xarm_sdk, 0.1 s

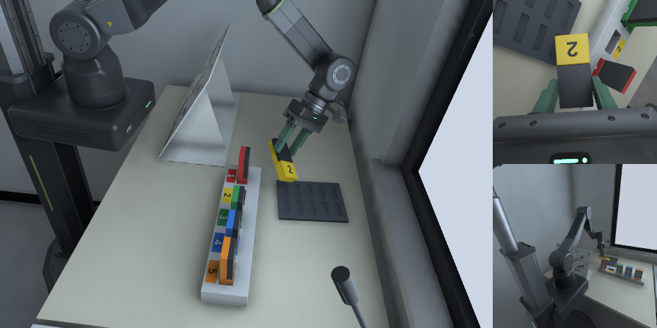R 582 -47 108, -39 -35 -85, -61 -59 53, 49. Base. Camera 593 -806 675, -11 76 -64, 98 19 5
arm.set_servo_cartesian([582.4, -47.2, 108.3, 148.1, 0.8, -46.7])
arm.set_gripper_position(380)
base.move(0.0, 0.0, 0.0)

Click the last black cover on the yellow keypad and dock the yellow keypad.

arm.set_servo_cartesian([578.4, -81.8, 119.7, 145.2, 14.7, -39.5])
arm.set_gripper_position(304)
